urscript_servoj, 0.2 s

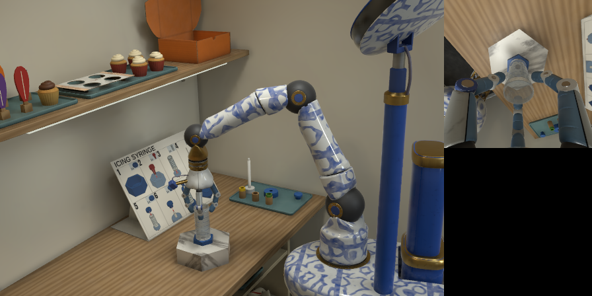R joints 26 21 35 100 -14 63 88, 501 11 164, 0 -1 -100, 27 -96 1, 52, tips 0 -33 146, 30 17 147, -29 17 146. Torso joints 526. Camera -40 1457 940, 29 -89 -35, -96 -29 -4
servoj([0.4496, 0.3633, 0.6025, 1.7486, -0.2434, 1.0997, 1.5288])
rq_move(162)
set_thumb([0.000, -0.033, 0.146])
set_index([0.030, 0.017, 0.147])
set_middle([-0.029, 0.017, 0.146])
set_torso([0.526])

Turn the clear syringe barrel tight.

servoj([0.5081, 0.3833, 0.6790, 1.7433, -0.2750, 1.1127, 1.0848])
rq_move(159)
set_thumb([0.000, -0.034, 0.146])
set_index([0.030, 0.017, 0.146])
set_middle([-0.030, 0.018, 0.146])
